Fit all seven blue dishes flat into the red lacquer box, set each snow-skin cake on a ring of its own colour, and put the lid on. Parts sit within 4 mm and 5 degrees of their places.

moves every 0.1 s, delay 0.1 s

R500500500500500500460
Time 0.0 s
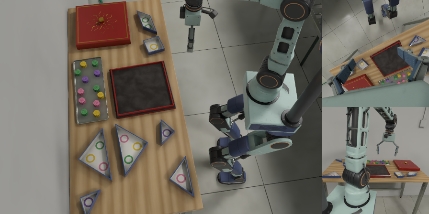C561 R528770486500600500491500400138e603683446

R499504492500496500460
R498509479500489500460
R497514465500482500460
R496518456500476500460
R495520453500474500460
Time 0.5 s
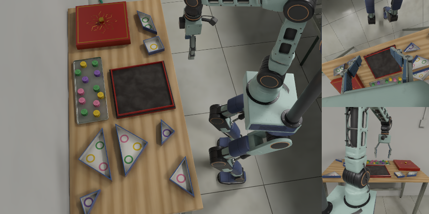C561 R526774476501600500511500401095e605683444

R494521450500474500460
R495521450499474500460
R495521451499474500463
R495521451499474500500
R495521451499474501500
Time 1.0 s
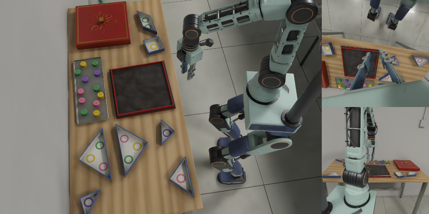C561 R523786449501600501557500418023e604683442

R495520452499474501500
R496520452499474500500
R495521451499474500500
R495521451499474500500
R495520453499475501500
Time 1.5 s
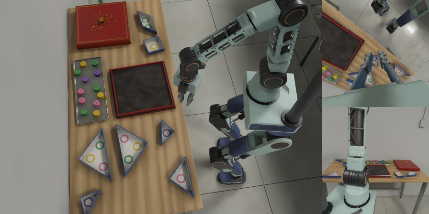C561 R521796425501600501587500451022e595684441

R495521451499474501500
R495520451499474500500
R495520452499474500500
R495521452499475501500
R495521452499475501500
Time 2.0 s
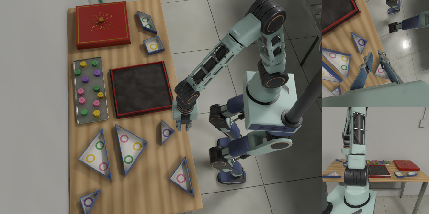C561 R518808399501600501600499499022e578688437

R495520452499474500500
R495520452499474500500
R495520451499473501500
R495519450499474501500
R495513450499474501500
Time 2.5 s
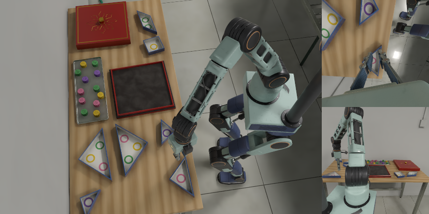C561 R514820369501600501586499551022e560698427

R494507451499475501500
R496504456499478501500
R497506469499484500500
R498505481499490500500
hold
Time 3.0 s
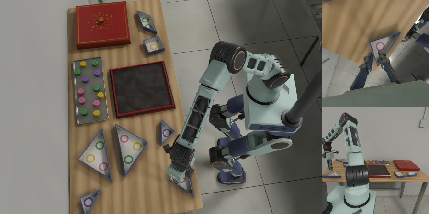C561 R512824348501600500562499579022e550711415

hold
hold
R499502500
R498513498500500501500
R497523497
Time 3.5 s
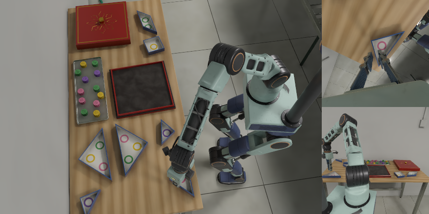C561 R512825347500600500559500581022e549712414

R498522498
R499514500
R500510501
R500510500
R500507500
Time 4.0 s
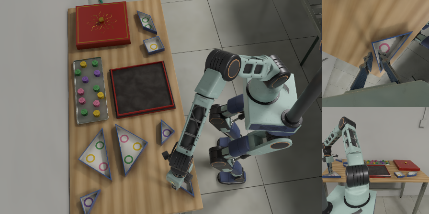C561 R511835346500600500559500581022e546716411

R500503500500500500478
hold
hold
hold
hold
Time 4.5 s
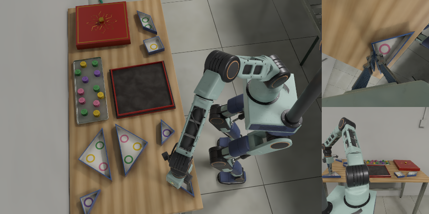C561 R511836346500600500559500581004e545717410

hold
R500498500
R500485500
R500472502500501500500
R497468515500509500500
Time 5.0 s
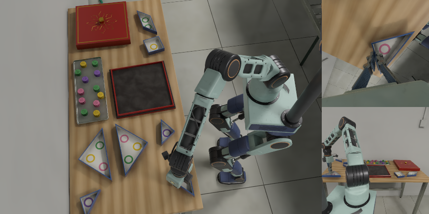C561 R511832346500600500559500581003e546716411

R494475531500518500500
R492483545500523499500
R491491552501523499500
R490497554501522499500
R490499555501522499500
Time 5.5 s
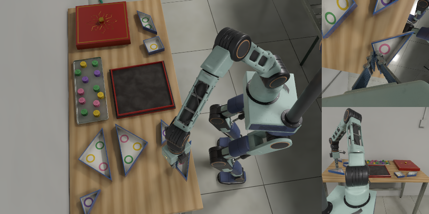C561 R508822364499600499581501559003e553705423

R490499556501523499500
R490500554501523500500
R491500555501522500500
R491499555500522500500
R490499555500523499500
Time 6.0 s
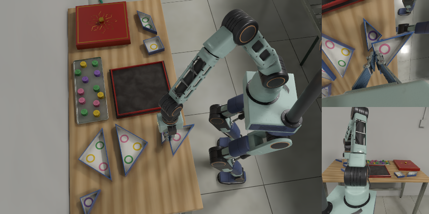C561 R502822397499600500599501515003e559698435

R490499555501522499500
R490500556501522499500
R490500556501523500500
R490500554501522500500
R490499556501523500500
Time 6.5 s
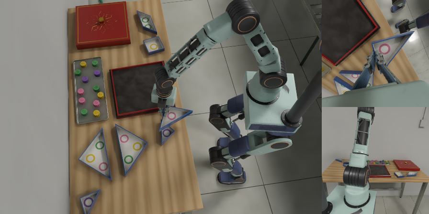C561 R497822427500600500596500472003e562696444

R490499555500523500500
R490500556500523500500
R491500555501522500500
R490499556501523500500
R490499554500522500500
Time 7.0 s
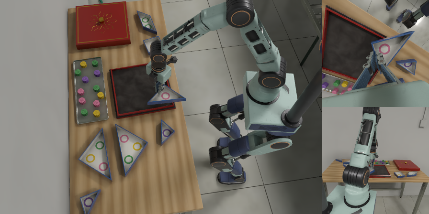C561 R492822457500600500576500434003e561697453

R490500555500522500500
R491500556500523500500
R491500554500522500500
R490500554501522500500
R490502552501521500500
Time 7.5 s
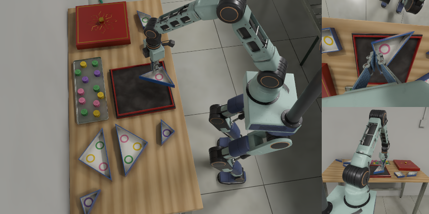C561 R488822484500600500545500411003e557702463

R493505541500517500500
R495506530500513501500
R497503514501506501500
hold
R500499500
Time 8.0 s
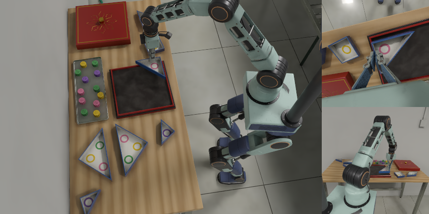C561 R485825504500600500519500402003e552709470

hold
R500500500499500500500
R501502499
R502504499
R502505500
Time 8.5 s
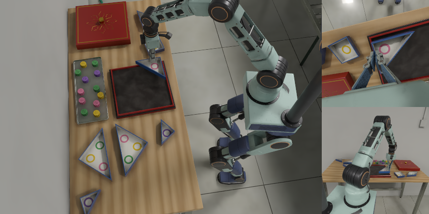C561 R485825504500600500519500402003e552709470

R502505500
R502505500
R502504499
R501505499
R501505500
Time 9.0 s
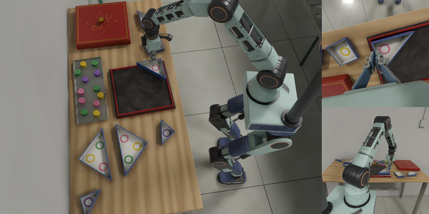C561 R486828503500600500519500402003e551709471

R501504500
R501504500
R500504500
R500504500
R500504500
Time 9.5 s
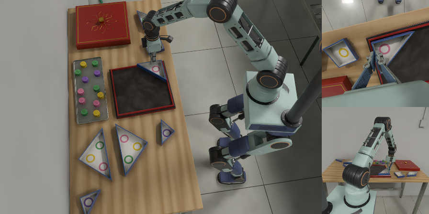C561 R486831503500600500519500402003e551710471

R500504500
hold
hold
R501499502500501500500
R502500504
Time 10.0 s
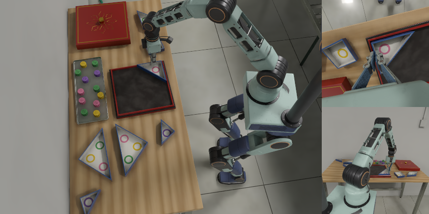C561 R486832503500600500519500402003e550711471

hold
R501501501500500499510
R500501500501500499508
hold
hold
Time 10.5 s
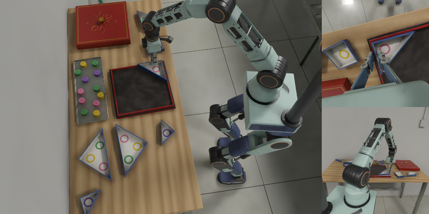C561 R487833505501600500518500402014e550711472

R500498500
R500488499
R501478496500497501500
R504480481500486501500
R508489465500476500508
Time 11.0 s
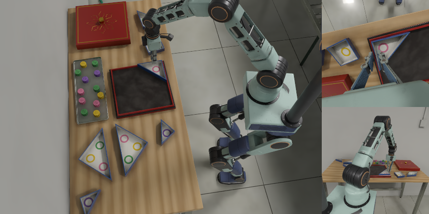C561 R487828504500600501520501402014e552709470

R509496456500471499500
R510499455500469499500
R510500456500470499500
R509500455499470500500
R509500455499470500500
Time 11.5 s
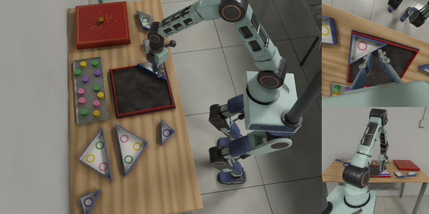C561 R492825480500600501570501428022e558701463

R510500455500470500500
R510499456500470500500
R510500456499470499500
R509500456499470499500
R509500455500470500500
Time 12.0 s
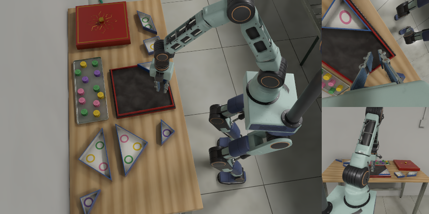C561 R497825455500600500598500479022e562697457

R509500456500471500500
R510500455499470500500
R510500456499470500500
R510500455500470500500
R509502456500471499500
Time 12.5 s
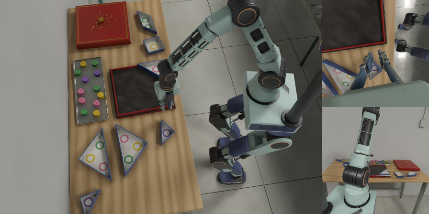C561 R502825431499600500594500534022e564695452

R509504457499471499500
R507505467499477500500
R506505476499483500500
R503504488500491500500
hold
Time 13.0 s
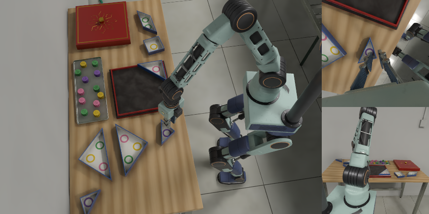C561 R505827414500600500572500569022e560697447

hold
R500499500499500500500
hold
R500500500
R499502500
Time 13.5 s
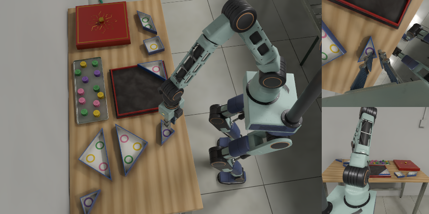C561 R505827413500600500570500571022e560697447

R499508500
R499514499500499500500
R499515499
R500512500
R500510500
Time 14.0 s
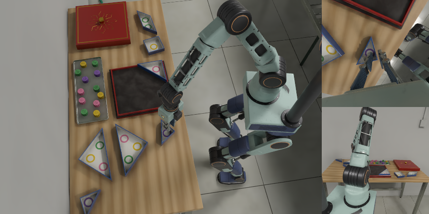C561 R505832412500600500569500572022e556700447

R500509500
R500507500
R500504500500500500478
hold
hold
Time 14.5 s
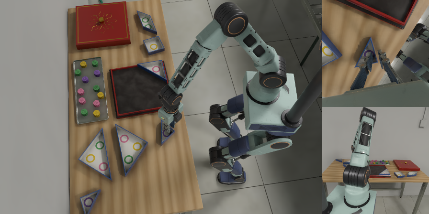C561 R505836413500600500570500572018e554701447

hold
hold
hold
R500498500
R500491500
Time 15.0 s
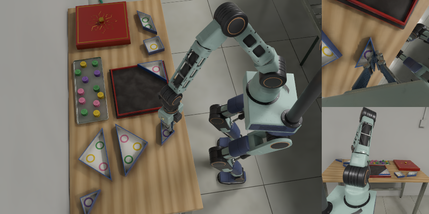C561 R505836413500600500570500572003e554702447

R500482500500501500500
R500472501500504500500
R497467504500508500500
R487474519500515500500
R475485537500521500500
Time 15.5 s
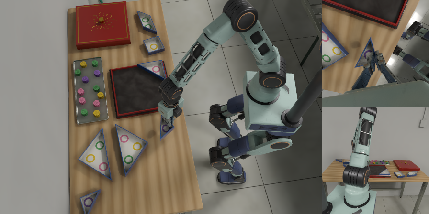C561 R504824414500600500576500565003e561697447

R469494546500524500500
R469498547500523500500
R469499546500523500500
R468499547500524500500
R469500547501524501500
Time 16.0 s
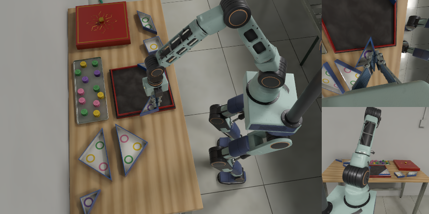C561 R489821436501600500595500531003e558699454

R470500546501523501500
R469500546500523501500
R468500547500524501500
R469500546501524500500
R469500546501524500500
